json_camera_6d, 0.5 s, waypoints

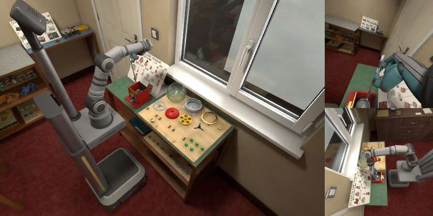R -226 -338 1342, -40 73 55, -39 -68 62, 0, tips 15 29 90, 16 45 92, 6 37 54. Base. Camera 1920, 0 -68 -74
{"arm": {"position": [-0.226, -0.338, 1.342], "rotation": [-0.827, -0.031, -0.561, -0.393, -0.682, 0.617], "gripper": 0.000, "thumb": [0.015, 0.029, 0.090], "index": [0.016, 0.045, 0.092], "middle": [0.006, 0.037, 0.054]}, "base": [0.000, 0.000, 0.000]}

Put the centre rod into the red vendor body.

{"arm": {"position": [-0.211, -0.302, 1.351], "rotation": [-0.828, -0.028, -0.560, -0.396, -0.677, 0.620], "gripper": 0.000, "thumb": [0.015, 0.033, 0.088], "index": [0.016, 0.042, 0.090], "middle": [0.006, 0.037, 0.055]}, "base": [0.000, 0.000, 0.000]}
